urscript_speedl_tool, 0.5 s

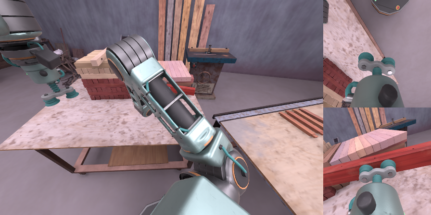R 19 376 617, 25 14 96, 97 1 -25, 0. L -282 185 248, 0 100 0, -68 0 -73, 40. Camera 1340, 0 66 75, 100 0 0

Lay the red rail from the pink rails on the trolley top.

speedl(in_tool([-0.183, -0.035, -0.126, -0.52, -0.22, 0.11]), a=5) # right
rq_move(255) # right
speedl(in_tool([0.000, 0.001, 0.000, 0.00, 0.00, 0.00]), a=5) # left
rq_move(0) # left
